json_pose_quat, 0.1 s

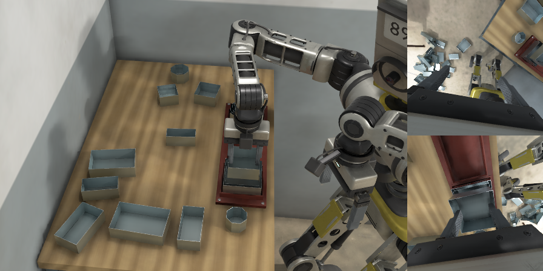R 353 -143 105, 0 1 -100, -94 35 0, 59. L 283 191 303, 0 0 -100, 0 -100 0, 110. Base. Camera 709 742 1065, -19 -71 -68, -97 26 1
{"right": {"position": [0.353, -0.143, 0.105], "rotation": [0.003, -0.569, 0.822, 0.003], "gripper": 0.059}, "left": {"position": [0.283, 0.191, 0.303], "rotation": [0.000, 1.000, 0.000, 0.000], "gripper": 0.110}, "base": [0.000, 0.000, 0.000]}

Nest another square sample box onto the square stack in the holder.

{"right": {"position": [0.354, -0.143, 0.101], "gripper": 0.070}}
